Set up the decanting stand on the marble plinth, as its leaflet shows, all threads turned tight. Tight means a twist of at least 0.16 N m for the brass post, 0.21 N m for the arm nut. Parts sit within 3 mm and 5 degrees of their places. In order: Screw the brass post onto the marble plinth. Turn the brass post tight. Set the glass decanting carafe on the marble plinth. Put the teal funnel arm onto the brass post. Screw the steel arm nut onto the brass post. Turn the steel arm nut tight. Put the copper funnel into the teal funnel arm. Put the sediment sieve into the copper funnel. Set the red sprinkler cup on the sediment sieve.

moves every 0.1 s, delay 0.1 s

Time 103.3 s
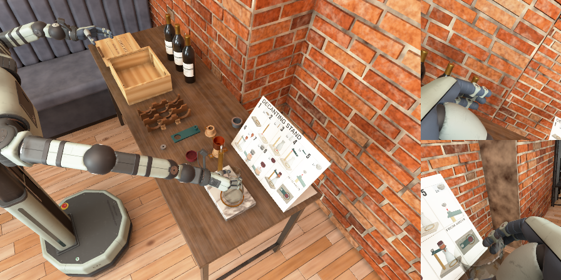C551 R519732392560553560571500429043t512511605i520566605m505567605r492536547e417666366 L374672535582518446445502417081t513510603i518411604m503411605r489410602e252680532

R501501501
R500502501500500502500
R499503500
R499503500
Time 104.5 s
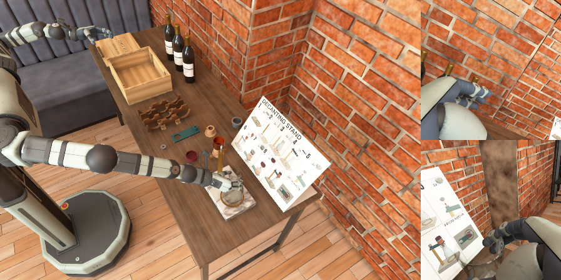C551 R520734392558555560571503429043t513511605i520566605m506567605r492536547e418668368 L374673535582518446445502417081t513510603i518411604m503411605r489410602e252680532

hold
hold
R498497500
R498496499
R499496498
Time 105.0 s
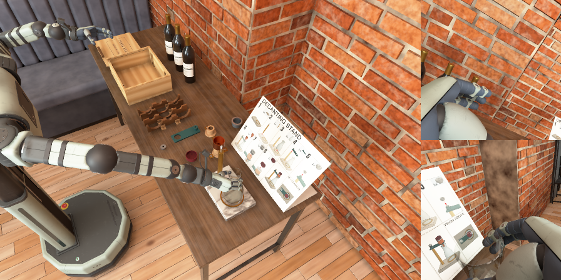C551 R520734393558556560571503429043t513511605i520566605m506567605r492536547e417668368 L374673535582518446445502417081t513510603i518411604m503411605r489410602e252680532

R498496497
R498498498
R498499498
R498500500
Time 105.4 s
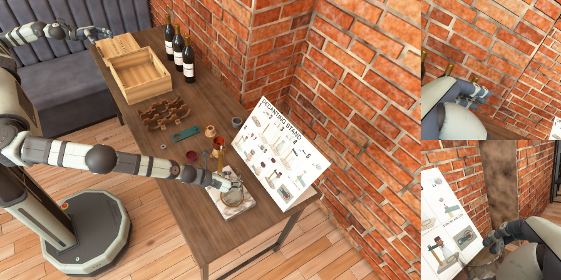C551 R520734392558556560571503429043t512511605i520566605m506567605r492536547e417667367 L374672535582518446445502417081t513510603i518411604m503411605r489410602e252680532

R499500500
hold
hold
hold
hold
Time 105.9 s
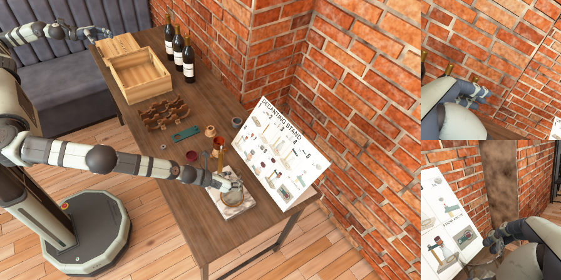C551 R520734392558555560571503429043t513511605i520566605m506567605r492536547e417668367 L374672535582518446445502417081t513510603i518411604m503411605r489410602e252680532

R498500499e499507495 Le500498501
Re498510490
R498501499e497512489
R498501499e498511492
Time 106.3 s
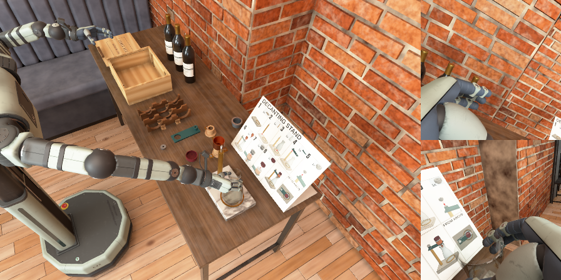C551 R520734392558555560571502429043t513512605i520566605m506567605r492536547e417670365 L374672535582518446445502417081t513510603i518411604m503411605r489410602e252680532

R498502499e498512493
R498502500500500501500e497512493
Re497513493
R497502500e498513494
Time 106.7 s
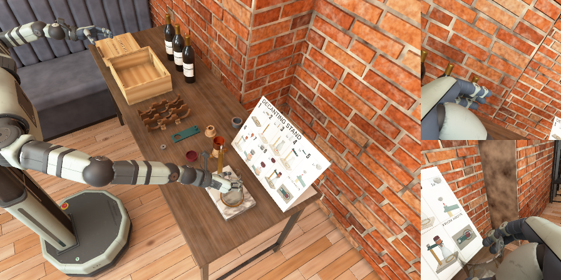C551 R520734392558555560570502429043t514512605i520566605m506567605r492536547e416674360 L374672535582518446445502417081t513510603i518411604m503411605r489410602e252679532

Re498512495
R498503500t501514498i499493499r500501500e498513497
R498504500t500507500i499497500m499496500e498511499
Rt499500500i499500500m500500501r500499500
